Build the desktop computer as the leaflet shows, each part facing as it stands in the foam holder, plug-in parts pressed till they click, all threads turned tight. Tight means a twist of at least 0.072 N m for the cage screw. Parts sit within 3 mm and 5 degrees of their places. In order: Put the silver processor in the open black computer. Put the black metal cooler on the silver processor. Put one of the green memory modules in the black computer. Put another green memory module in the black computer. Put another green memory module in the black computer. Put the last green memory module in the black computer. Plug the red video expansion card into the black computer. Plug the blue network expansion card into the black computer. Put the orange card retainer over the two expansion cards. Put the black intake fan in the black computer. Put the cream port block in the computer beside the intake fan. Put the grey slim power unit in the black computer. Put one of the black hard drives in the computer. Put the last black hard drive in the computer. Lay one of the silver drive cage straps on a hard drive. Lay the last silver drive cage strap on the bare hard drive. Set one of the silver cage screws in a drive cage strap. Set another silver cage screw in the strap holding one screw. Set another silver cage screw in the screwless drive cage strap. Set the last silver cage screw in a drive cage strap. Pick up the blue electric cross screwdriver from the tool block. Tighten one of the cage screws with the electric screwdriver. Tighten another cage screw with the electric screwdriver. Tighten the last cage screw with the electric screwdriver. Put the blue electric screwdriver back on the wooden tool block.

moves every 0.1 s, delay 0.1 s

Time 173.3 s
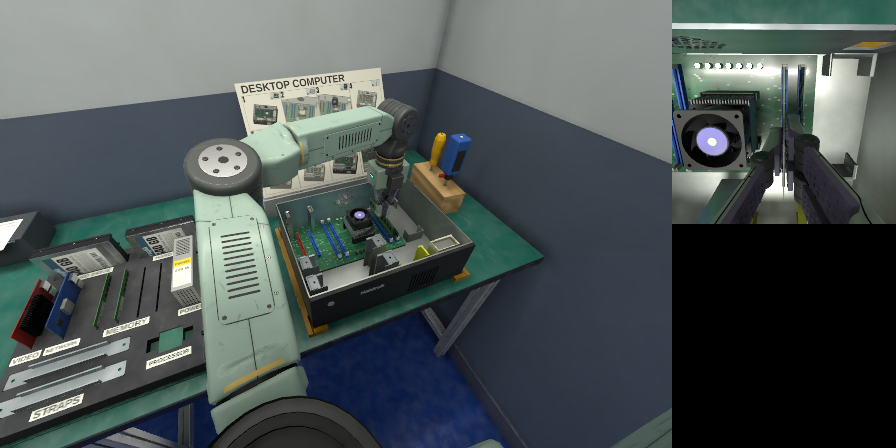C544 R527618387500600500593500536002e459554328

R500512499
R500508500
hold
R500504501
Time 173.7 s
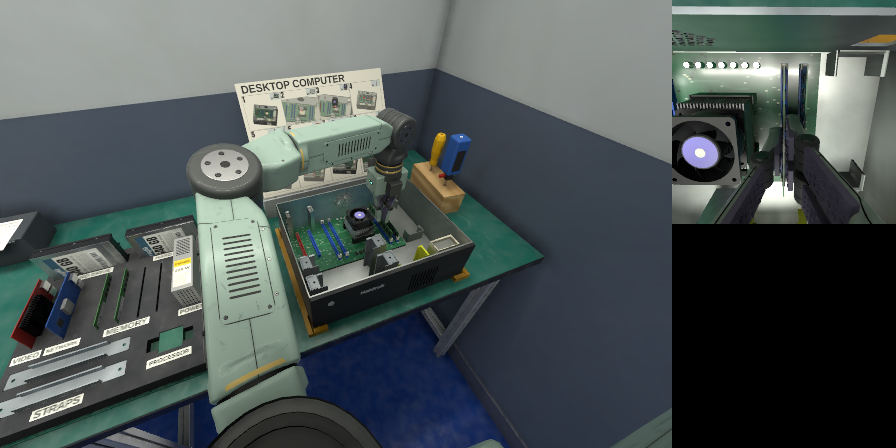C544 R528622387500600501593500536002e458556329

hold
hold
R499505500
R499509500
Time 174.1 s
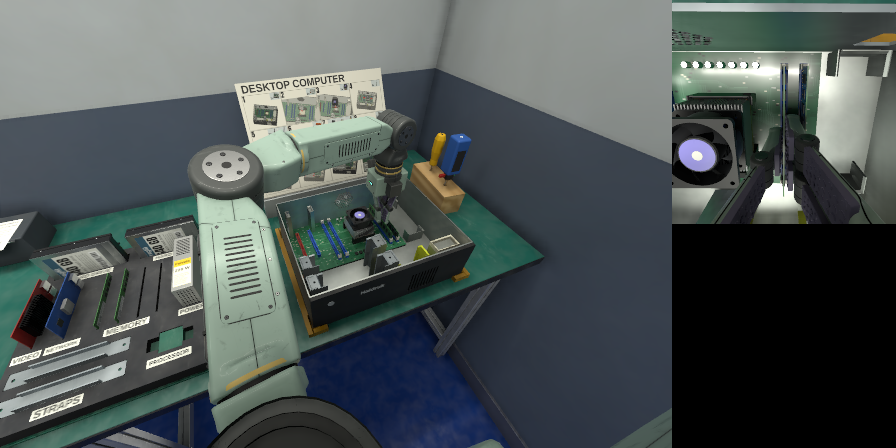C544 R528623387500600500593500536002e459556329

R499512501
R499514501
hold
hold
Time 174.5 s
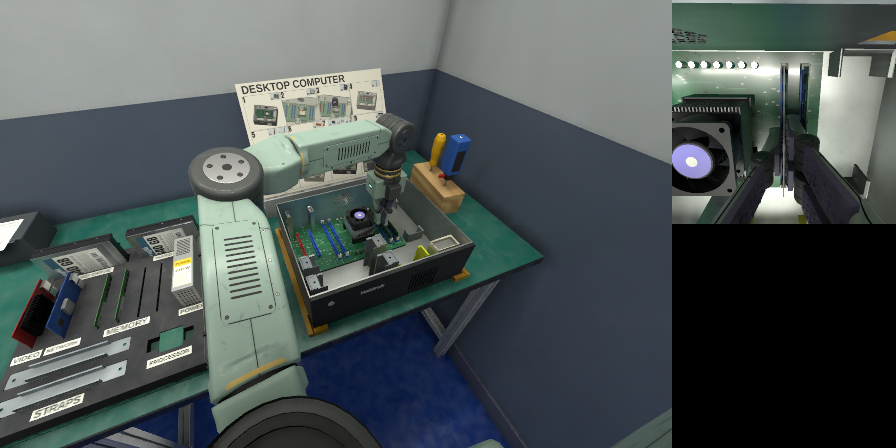C544 R528624387500600501593500536002e458558329

R500505500
R500501500
R499499500
R499497500
hold
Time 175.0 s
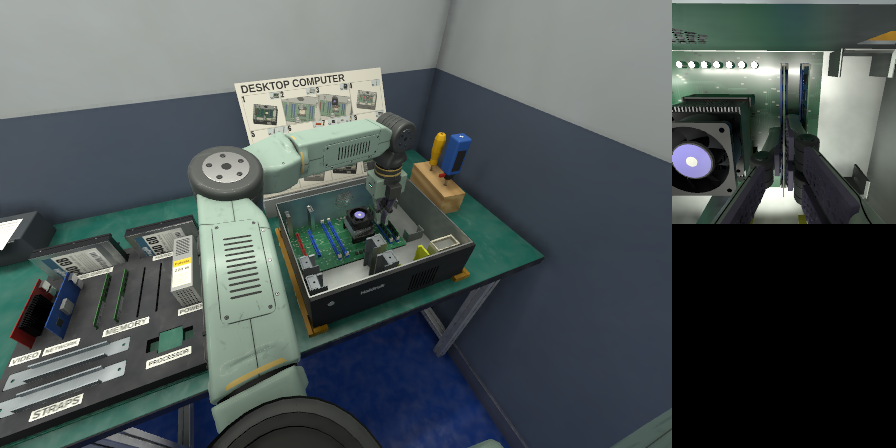C544 R528624387500600500593500536002e458557329

hold
R500498500
R500499500500500500510
R500500500500500500503
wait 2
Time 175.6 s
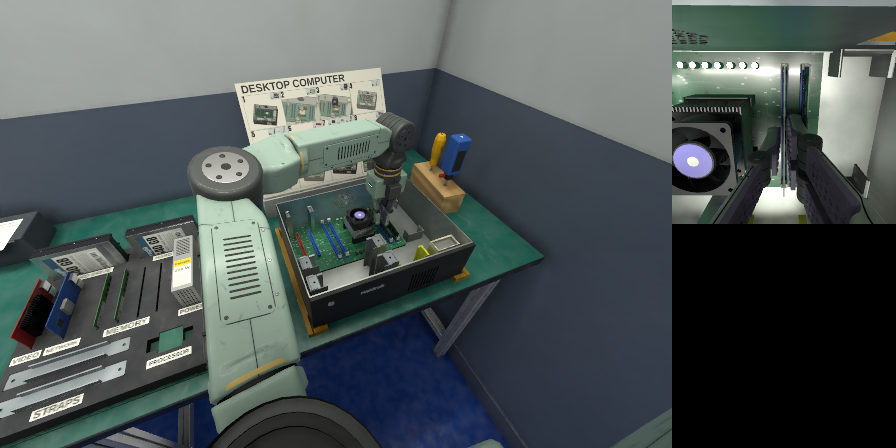C544 R528624387500600500593500536010e458557329

R500500500
hold
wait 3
R500494500
R499486500
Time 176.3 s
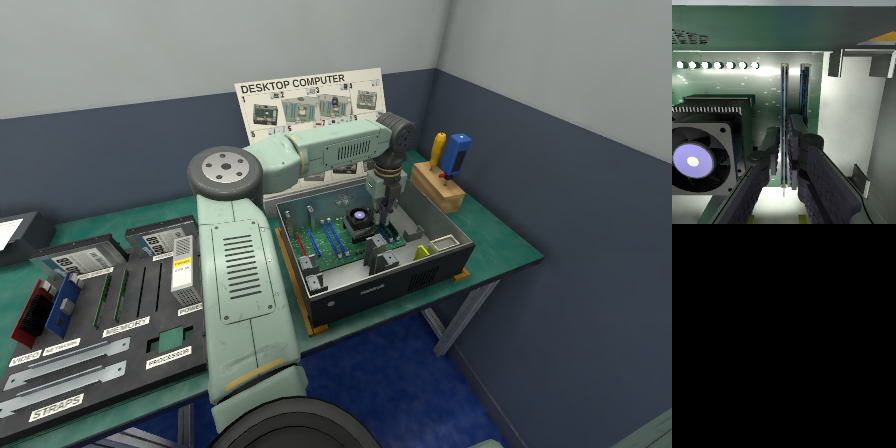C544 R527624387500600500593500536008e458557329

R496474499
R490465496500500500510
R477463491
R465467486
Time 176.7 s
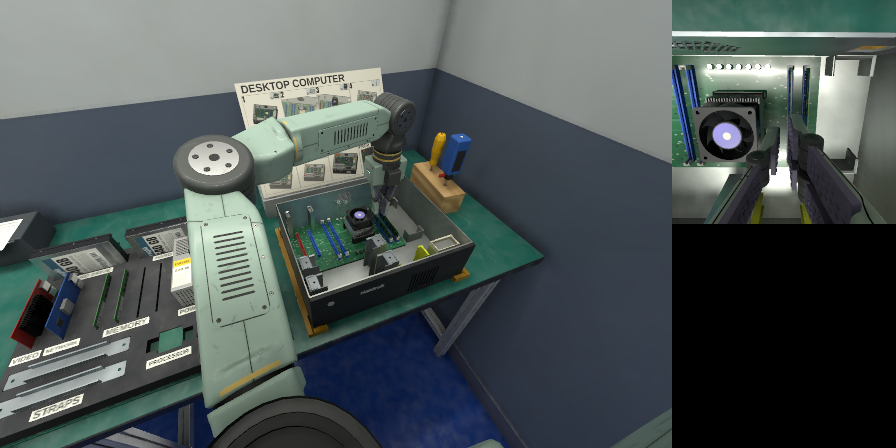C544 R524612386500600501593500536009e457552327

R456475483
R453483481
R450489480
R450492479
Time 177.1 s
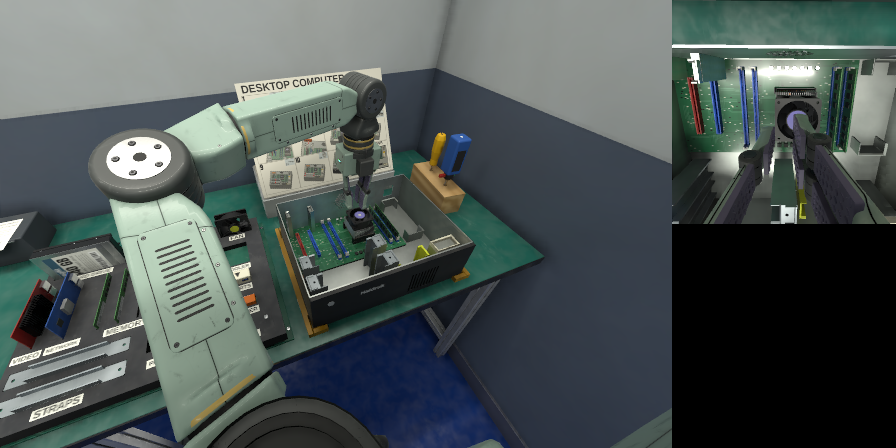C544 R506602378500600501593499536018e443545317

R450496480e465501469
R448498480e466503467
R449499480e469503466
R449500479
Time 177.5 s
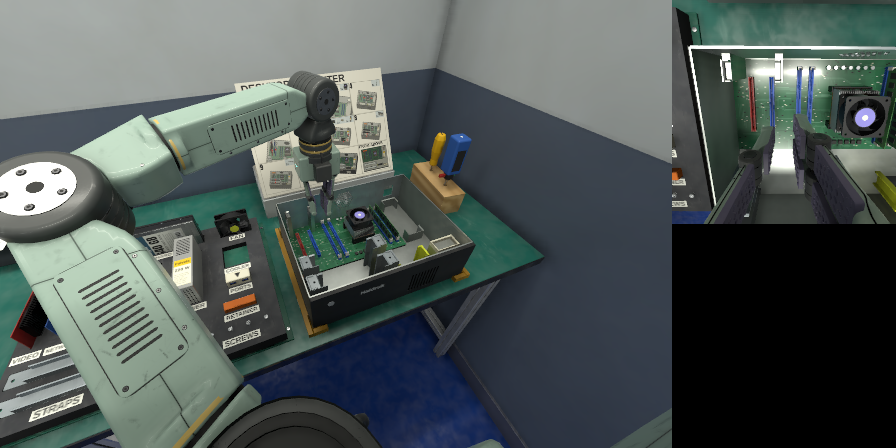C544 R484600370500600501593499536018e427545302

R449501479
R449500480
R450500480
R449501480
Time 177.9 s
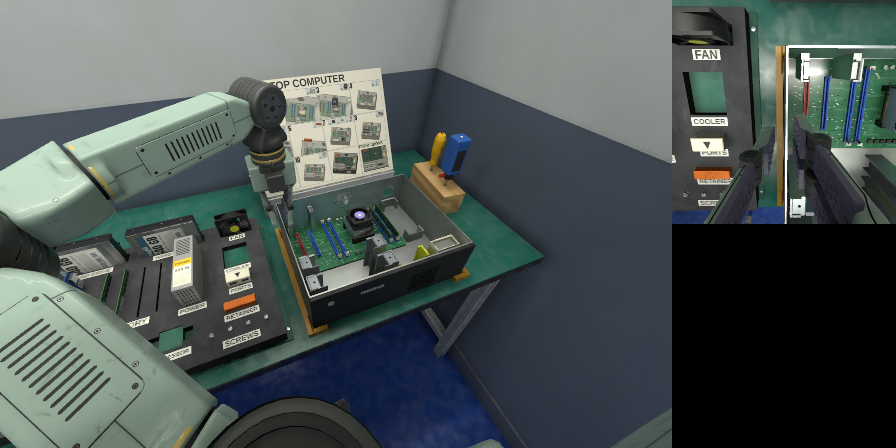C544 R463600361500600501593499536018e415546286

R450501480
R450500480
R450501480
R449502480
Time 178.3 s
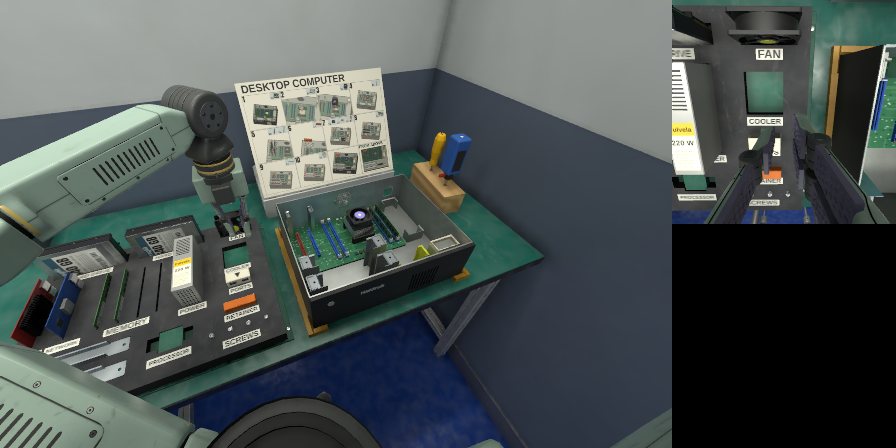C544 R441600353500600501593499536018e408548271

R450503480
R451503480
R450504480
R450505480e495511476
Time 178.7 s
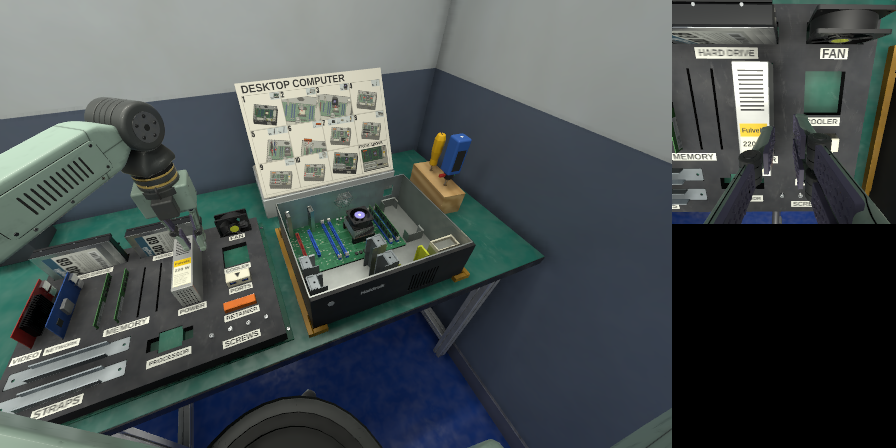C544 R420601344501600501593499536018e404552257

R450507480
R451509481
R451512480
R452515481
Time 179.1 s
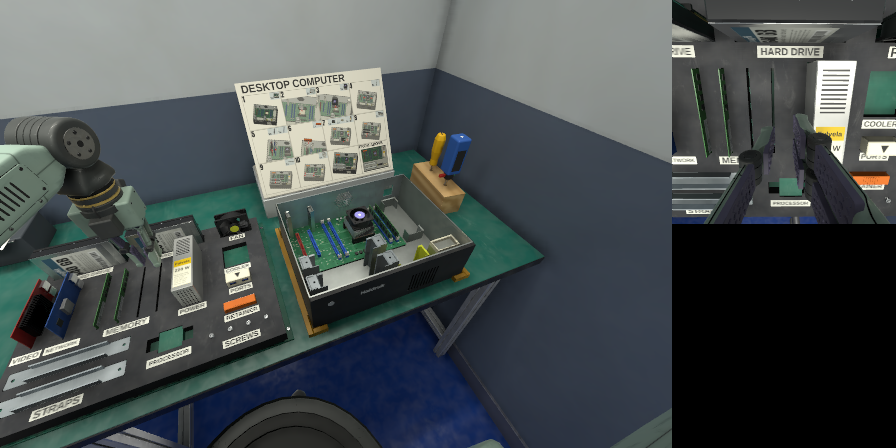C544 R398605336501600500593499536018e402556247

R458520483
R467524487
R481521493
R492516497
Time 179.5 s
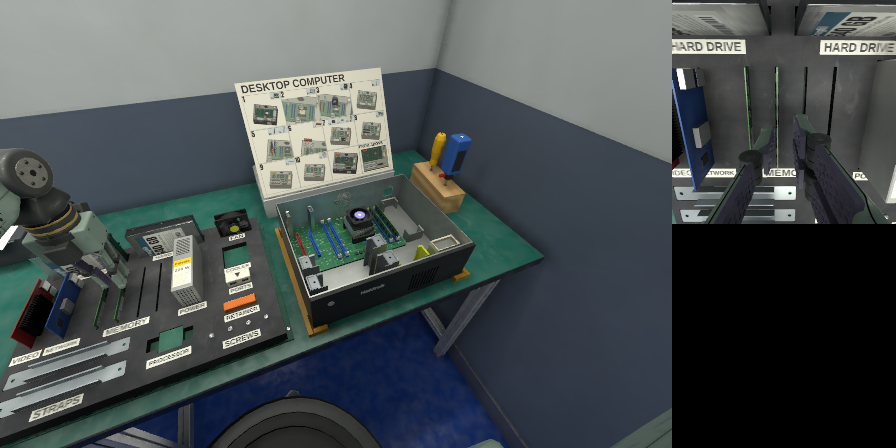C544 R382614329501600500593499536018e401561241

R498508499
hold
hold
R500502500
R500505500
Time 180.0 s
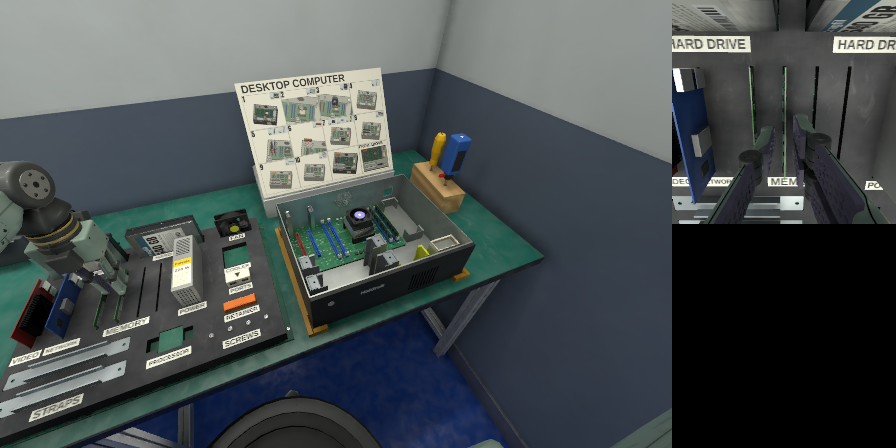C544 R381617329500600500593500536018e401563241

R500511500
R500514500
R500512500
R501507500500500501500
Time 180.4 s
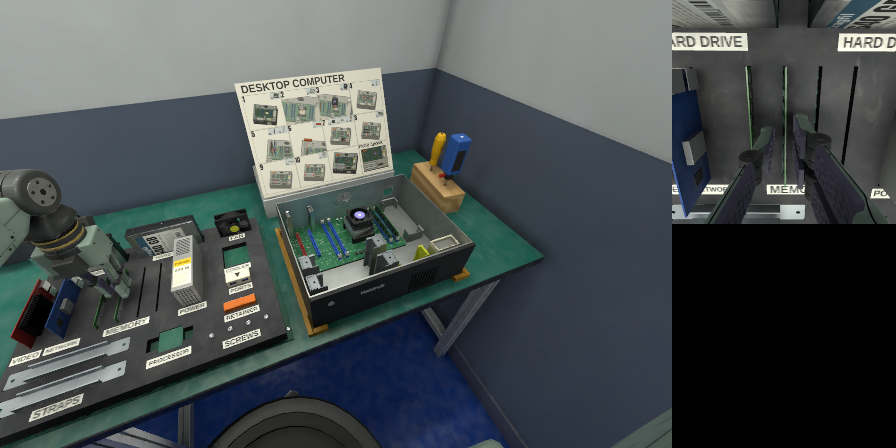C544 R381621329500600500593500536018e401565240

R501503500
R500501500
hold
R500500500500500500482
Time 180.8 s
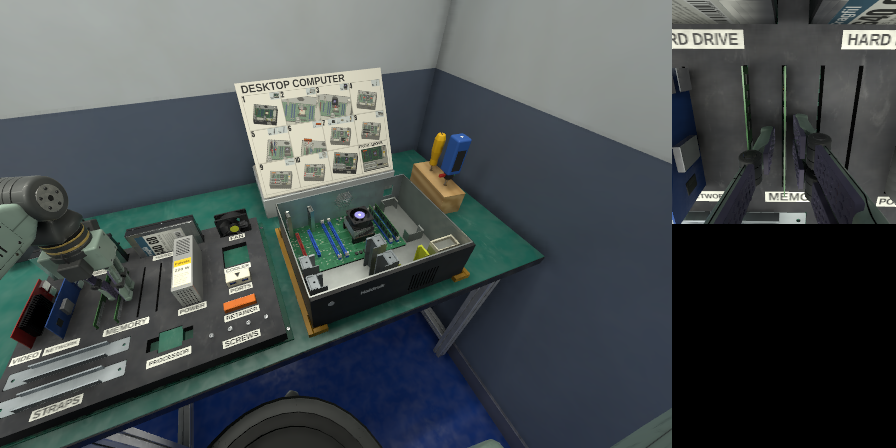C544 R381623329499600500593501536018e401566240

hold
hold
hold
hold
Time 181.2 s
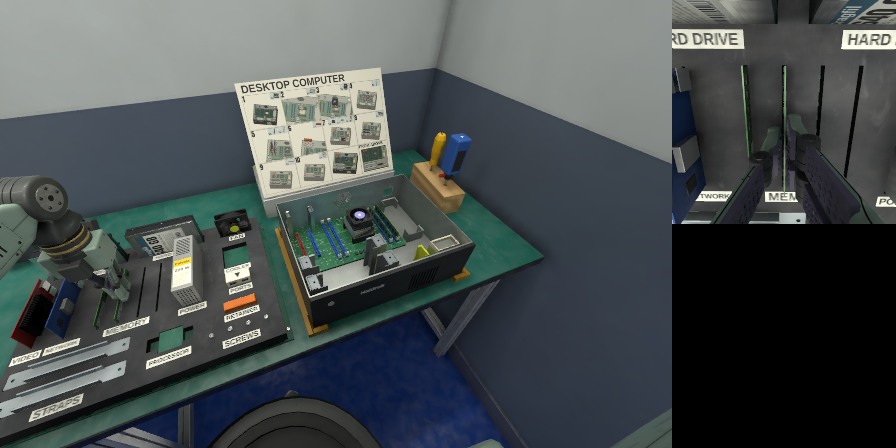C544 R381623329499600500593501536003e401566240

hold
hold
hold
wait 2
R500494500
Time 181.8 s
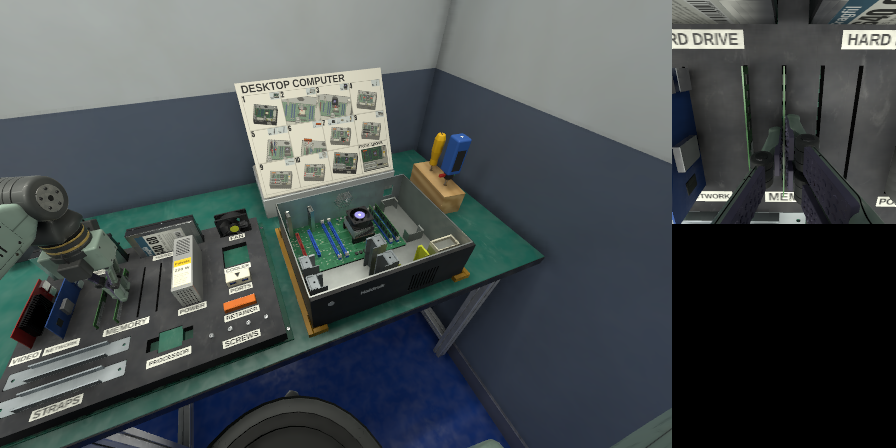C544 R381623329499600500593501536002e401566240

R500486500
R500475500
R503469501
R513468505
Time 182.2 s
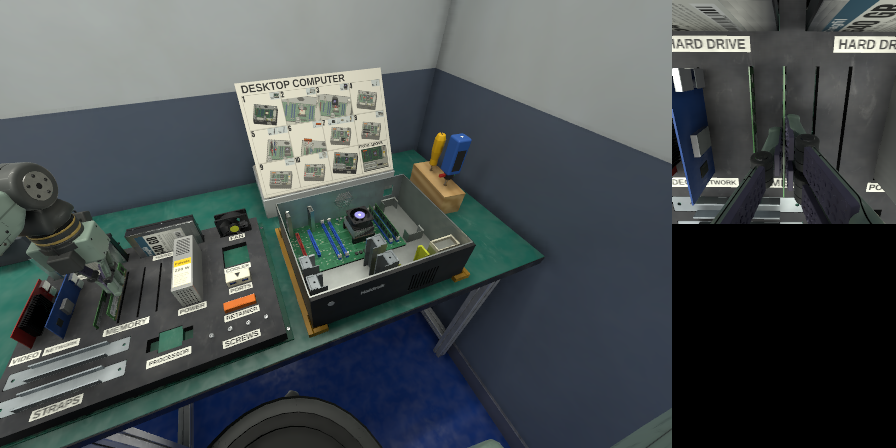C544 R381615329499600501593501536002e401563240

R526472511
R538478516
R545483519
R549487520
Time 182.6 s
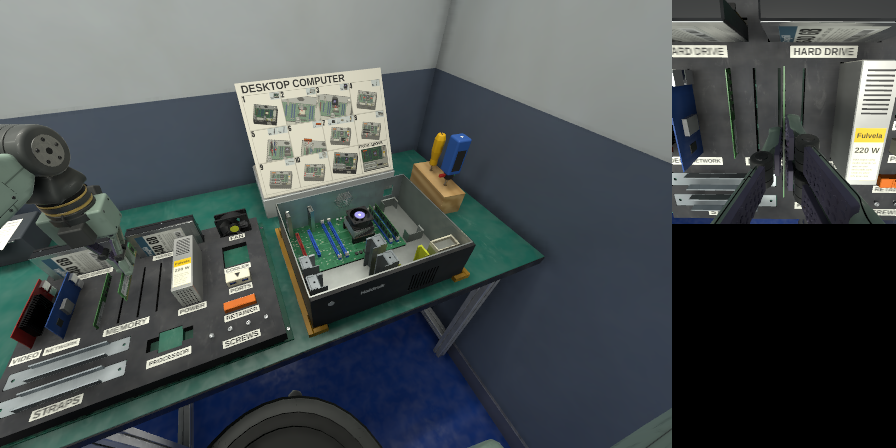C544 R393604334499600500593501536002e402556244

R550489520
R551491520e502495522
R551493520e503495526
R550494520
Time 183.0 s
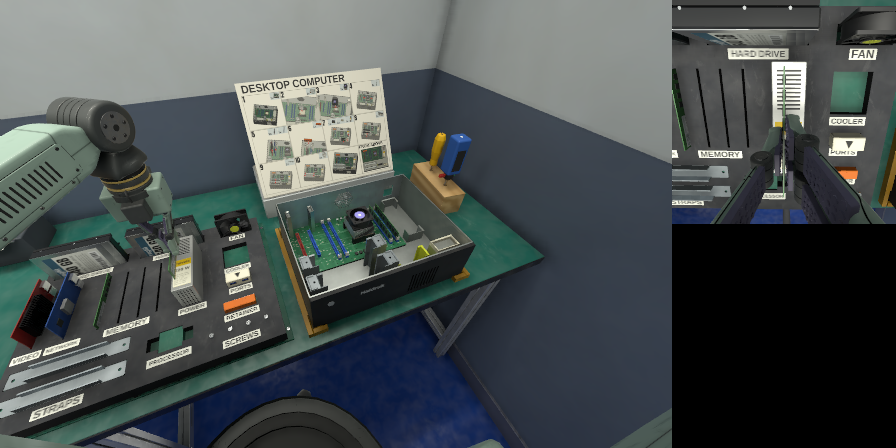C544 R415600342499600500593501536002e404552252

R550493521
R551493521
R550494520
R550495520
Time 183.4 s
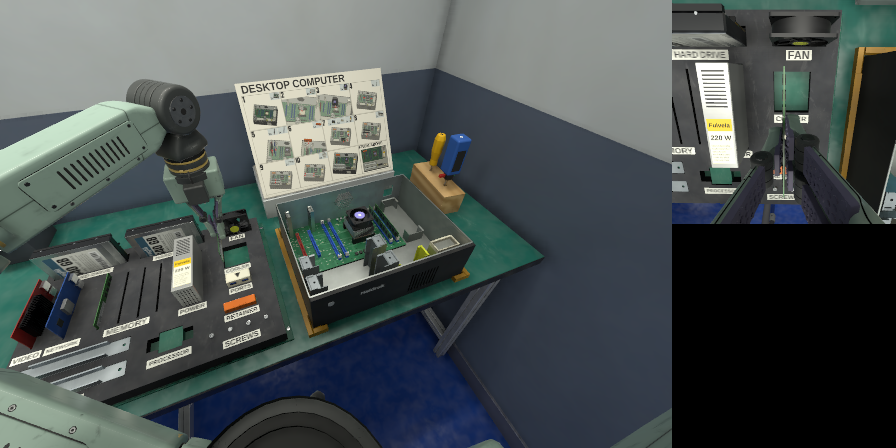C544 R437597351499600500593501536002e407548265

R551495521
R551496521
R550498520
R550501520
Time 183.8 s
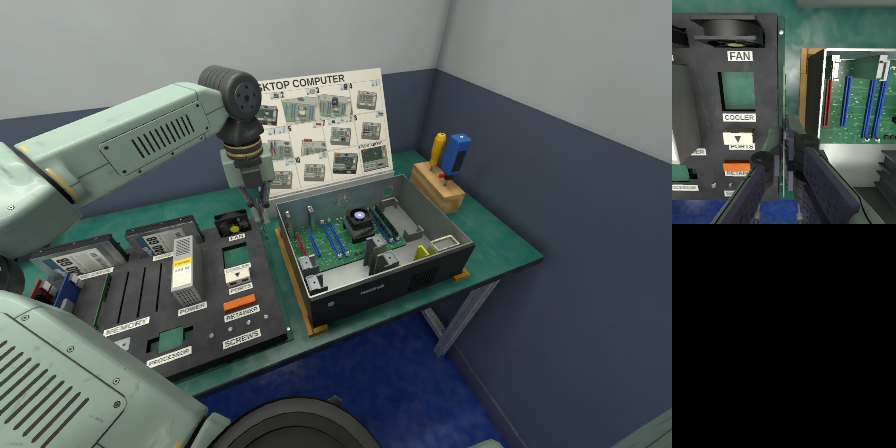C544 R458595359499600500593501536002e413544280

R551503521
R550507521e523504538
R548511520e521518540
R546519518e520522537
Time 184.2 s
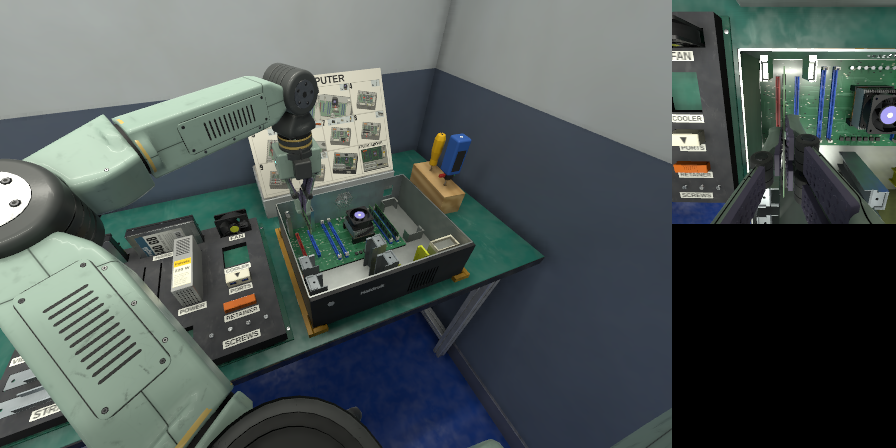C544 R480597368499600500593501536002e423543296

R541527516
R531533513
R522537509
R511531505
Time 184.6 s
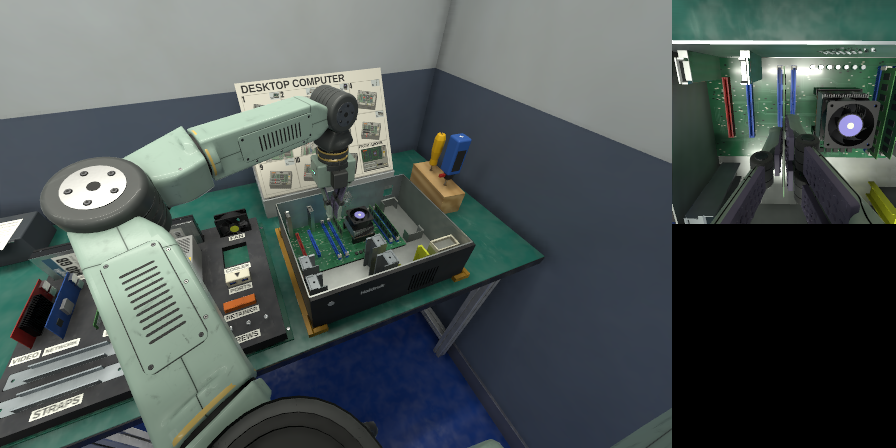C544 R496609375499600500593501536002e432551310

R503520501
R500508500
hold
R500500500
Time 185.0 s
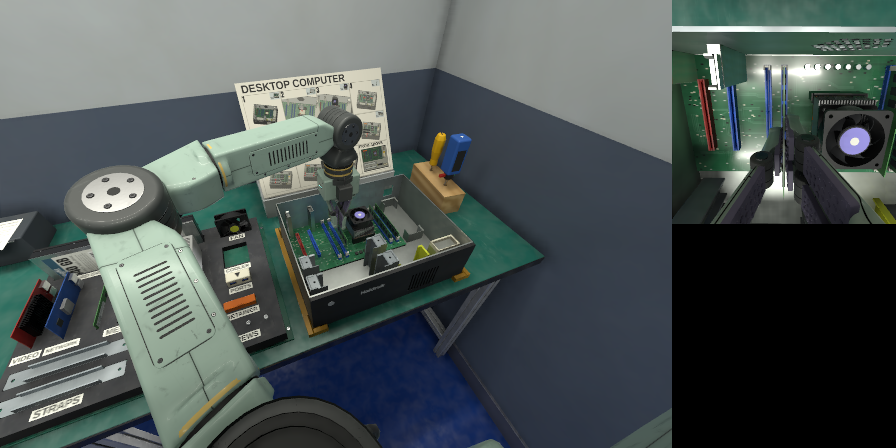C544 R498616375499600500593501536002e433555313

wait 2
R500503500
R500506500
R500511500500500499500
R500514500
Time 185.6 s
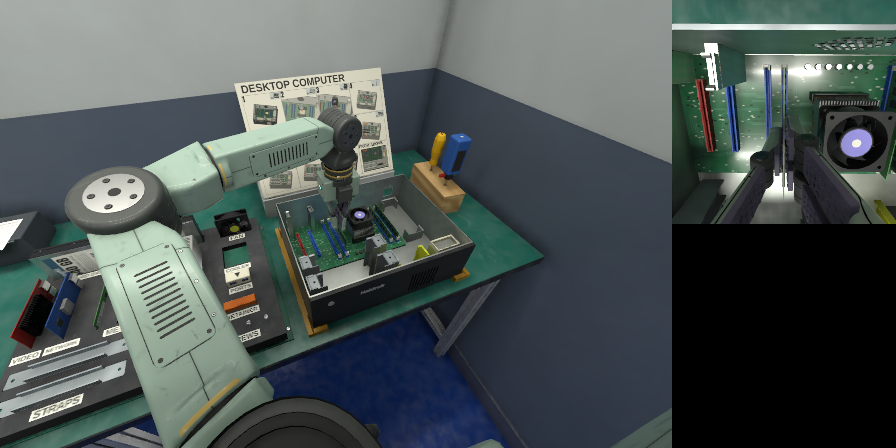C544 R498618375499600500593501536002e433556313

R500513499
R500509499
hold
hold
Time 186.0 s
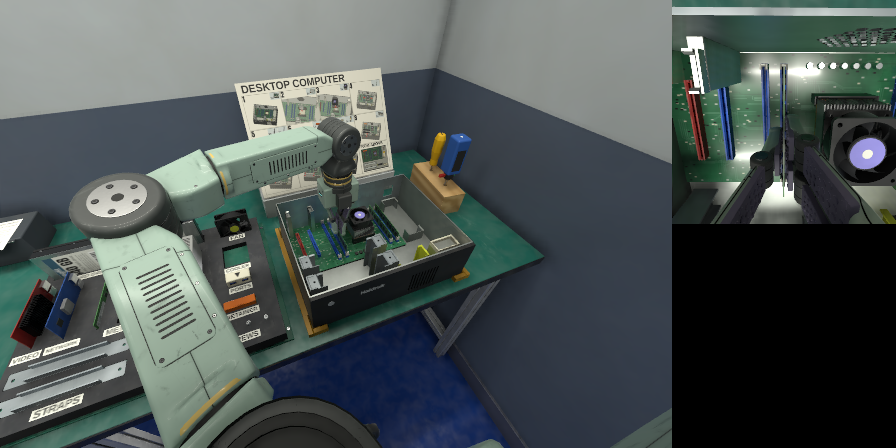C544 R498622375500600501593500536002e432558313

hold
R500505500
R500509500
R500512500
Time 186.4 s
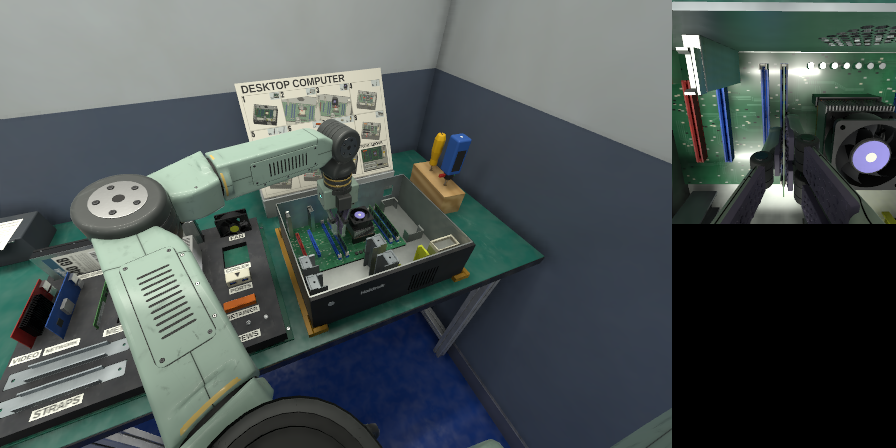C544 R498623375500600501593500536002e432558313

R500514500
R500511500
hold
R500506500
R500501500
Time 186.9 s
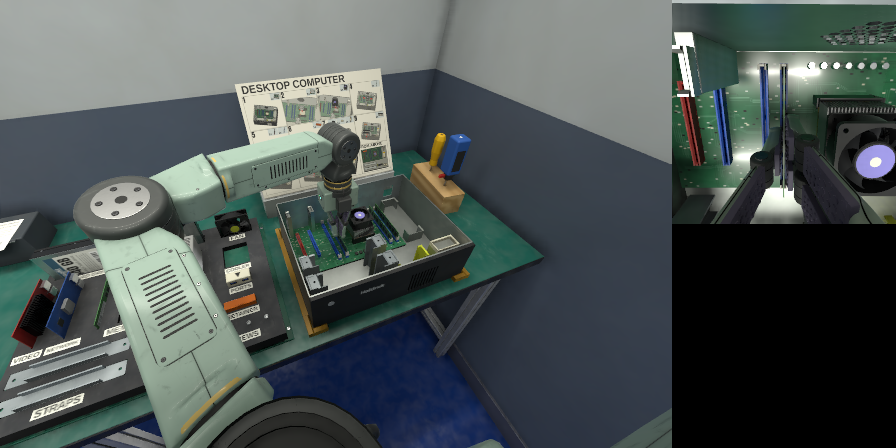C544 R498624376500600501593500536002e432559314

R500499500
R500498500
R500497500
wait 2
R500499500
R500500500500500500510
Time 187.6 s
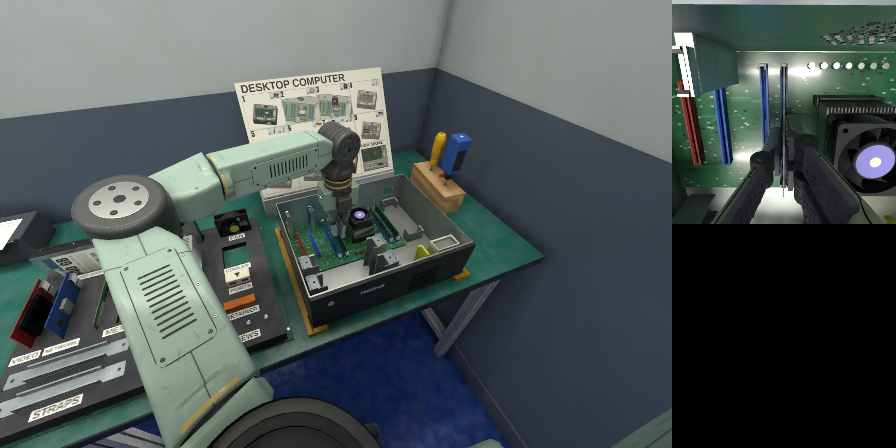C544 R498624375500600500593500536002e432559313

R500500500500500500503
hold
hold
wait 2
R500494500
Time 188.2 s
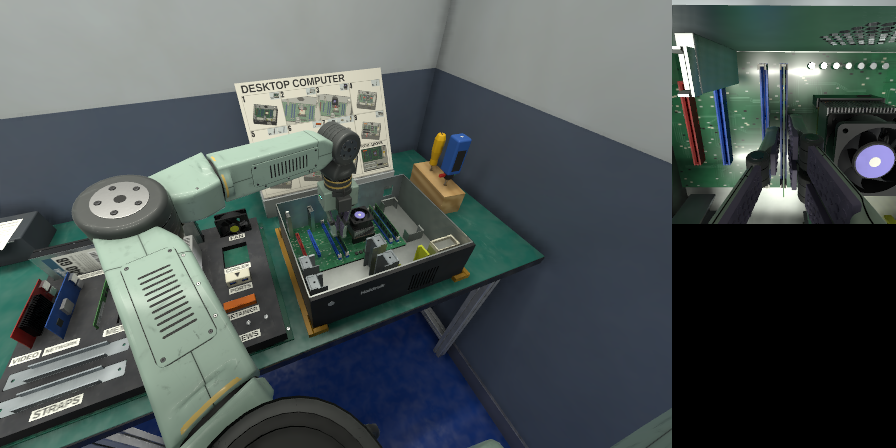C544 R498624375500600501593500536008e432559313

R499486499
R496474498
R491464497500500500510
R480461492
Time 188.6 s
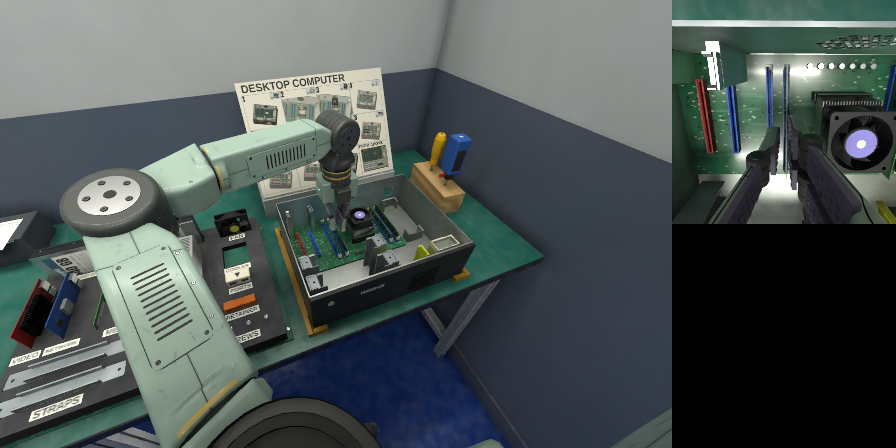C544 R497616375500600501593500536008e432556312

R469463487
R459471483
R455480482e475496468
R451487481e474501466
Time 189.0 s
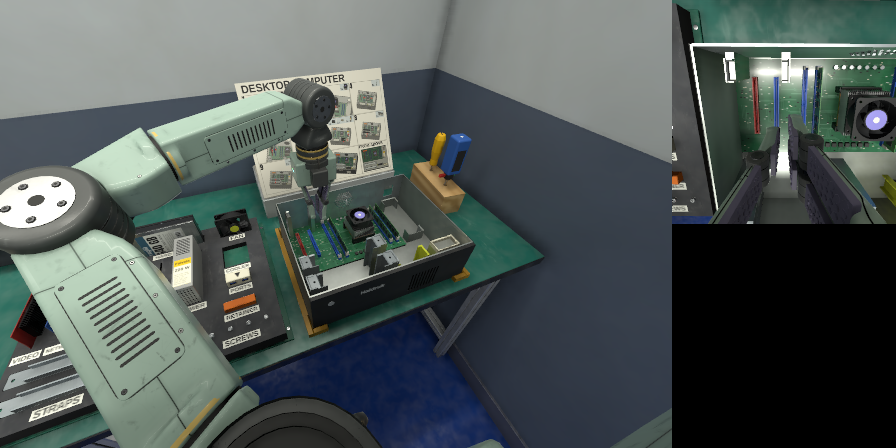C544 R483602369500600501593500536008e425549302

R451493481
R450496480
R450499480
R449501480
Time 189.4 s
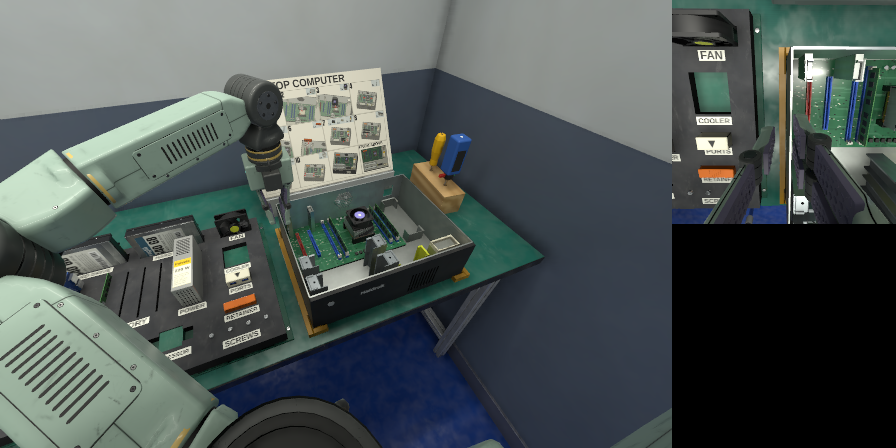C544 R462599361500600501593499536018e414550287

R449502480
R450503479
R450505479
R450506480
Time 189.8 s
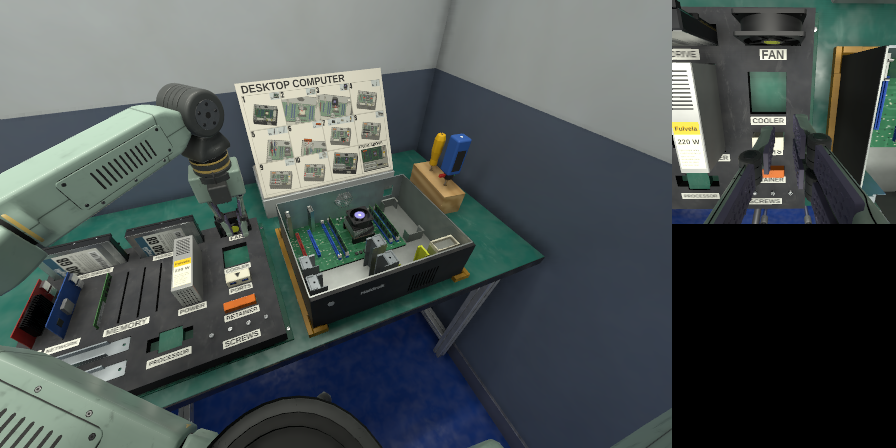C544 R440600352501600501593499536018e407552271

R450506480
R451507480
R450508480
R449508480e495513475
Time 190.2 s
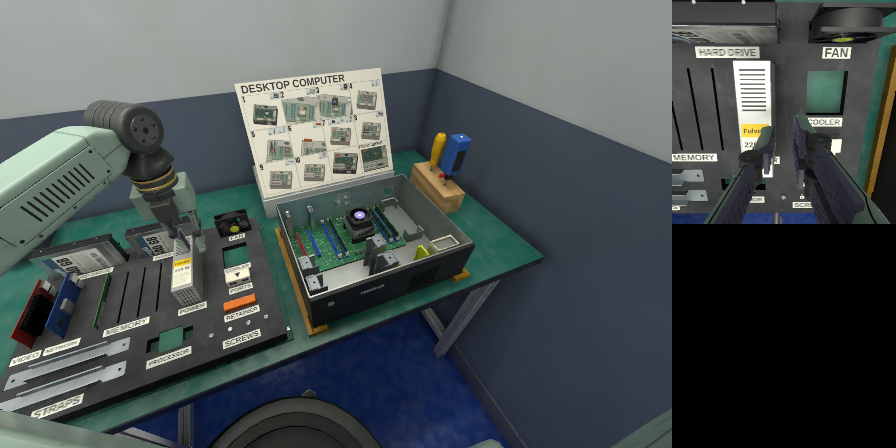C544 R419603344501600501593499536018e403556257

R451508480e497510478
R450509480e498508479
R451510480e498509483
R452511481
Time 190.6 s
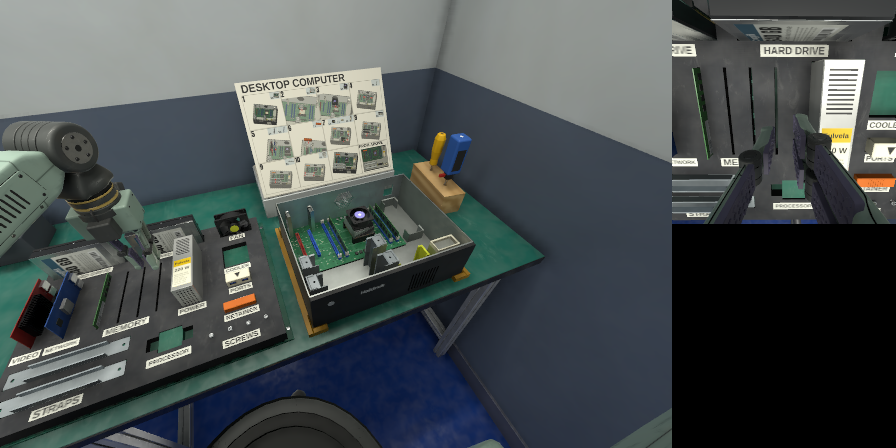C544 R397606335501600501593499536018e401560247

R452513481
R456516482
R463517485
R476516491
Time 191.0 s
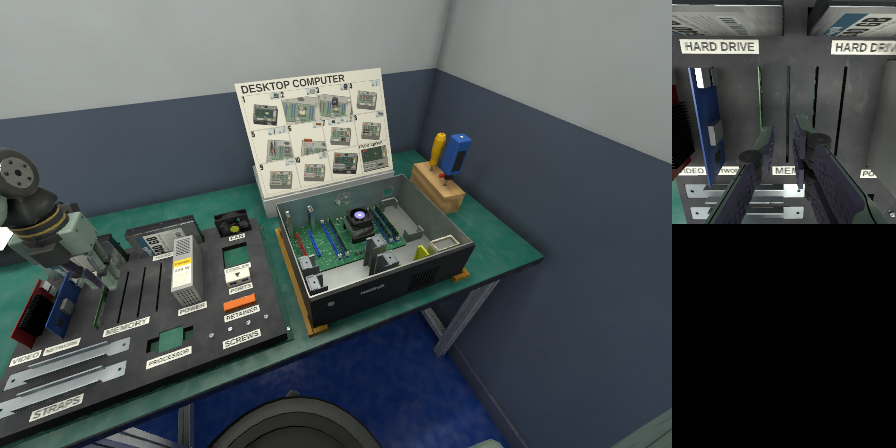C544 R378612327501600500593499536018e401565241

R488512496
R496507498
hold
hold
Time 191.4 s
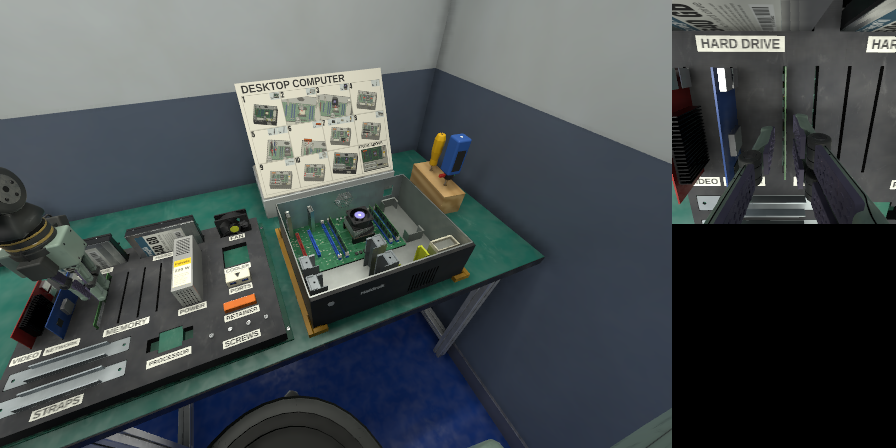C544 R373617325500600501593499536018e401567240

hold
R500503501
R500506501
R500511501
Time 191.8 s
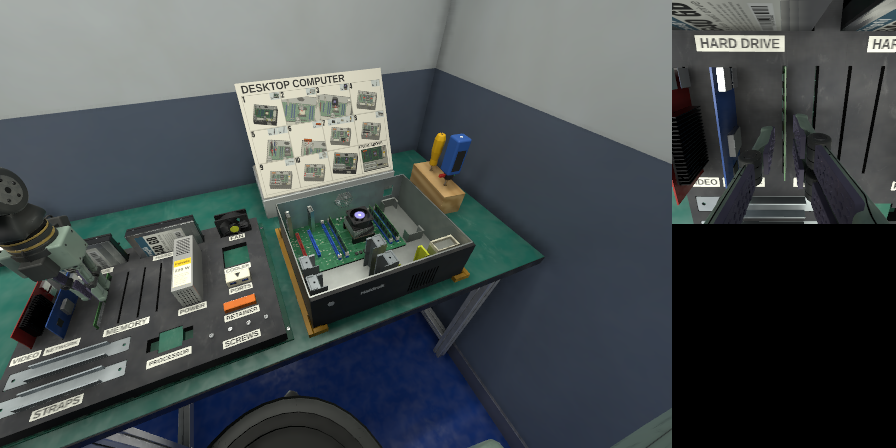C544 R373617325500600500593500536018e401567240

R500513500
R500511500500499501500
R500508500
R500504500499500500500
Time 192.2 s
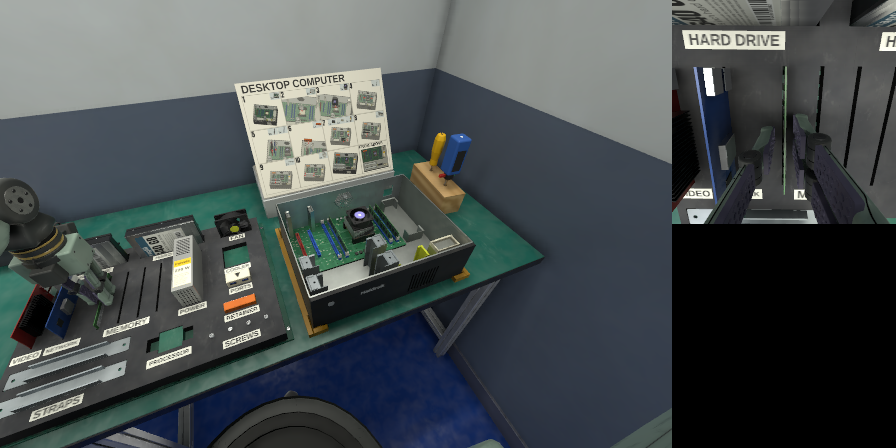C544 R373622326499600500593501537018e400570239

hold
hold
R500500500500500500482
hold
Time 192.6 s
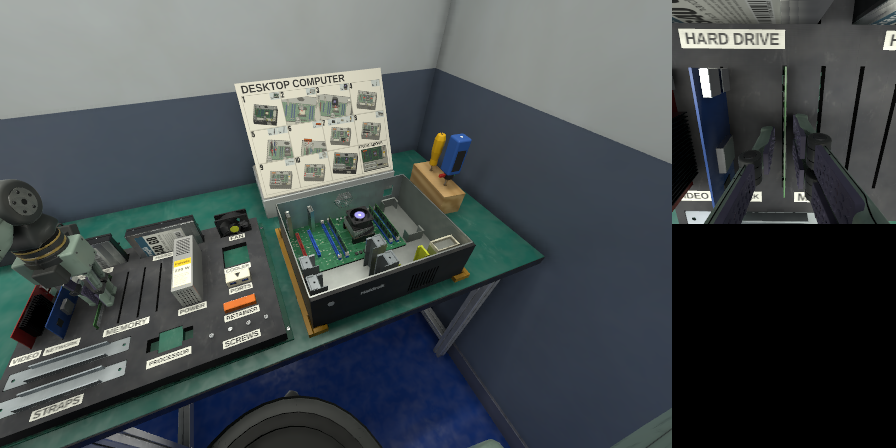C544 R373623326500600500593501537018e400570240

hold
hold
hold
hold
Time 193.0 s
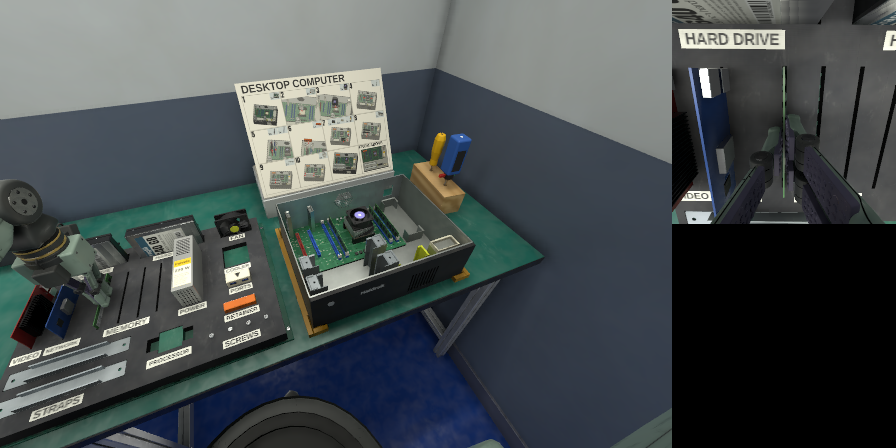C544 R373623326500600500593501537003e400570240

hold
hold
hold
hold
R500493500
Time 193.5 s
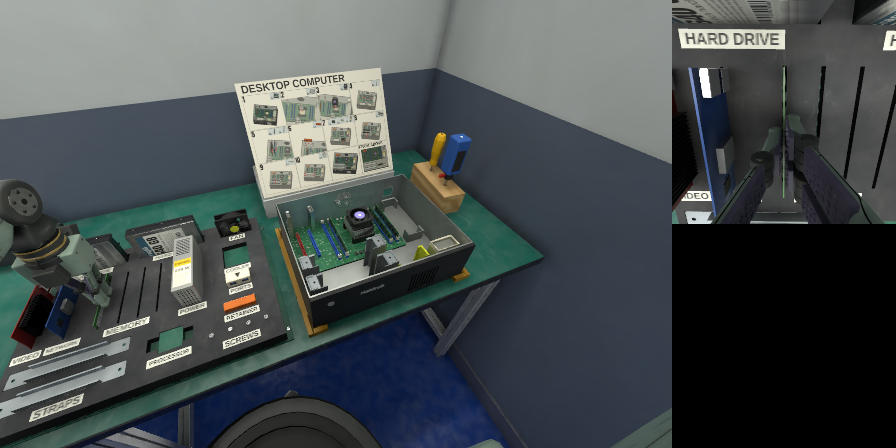C544 R373623326500600500593501537002e400570240

R500485500
R501474500
R503467502
R515466506
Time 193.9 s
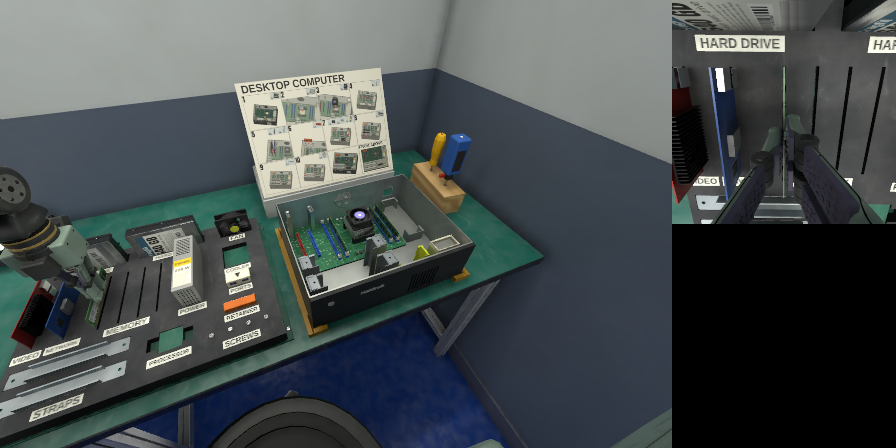C544 R373615326499600500593501537002e401567240

R529470512
R541477517
R547482520
R550488520
